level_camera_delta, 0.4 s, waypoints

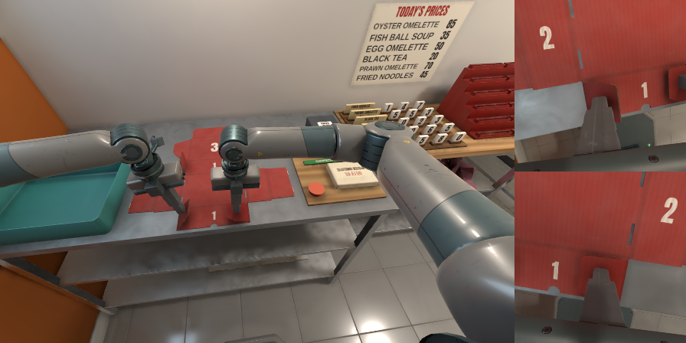R -66 584 400, -5 100 -1, 99 5 13, 0. L -233 555 377, 17 99 2, 98 -17 13, 0. Base. Head -7 46. Camera 1427, 0 72 69, 100 0 0

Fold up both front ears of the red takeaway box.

R562455507500500502501 L527537503498500515501 B500500500
